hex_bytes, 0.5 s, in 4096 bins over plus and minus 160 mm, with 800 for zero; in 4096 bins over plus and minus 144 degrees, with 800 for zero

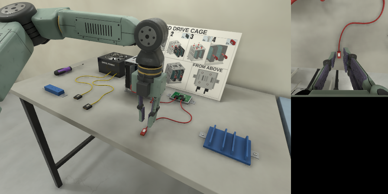R 18 314 404, 0 100 0, 91 0 -42, 22. Base. Camera 368, 2 51 86, 100 -4 0

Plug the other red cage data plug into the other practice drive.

8027EB9928008007EBD08800800800
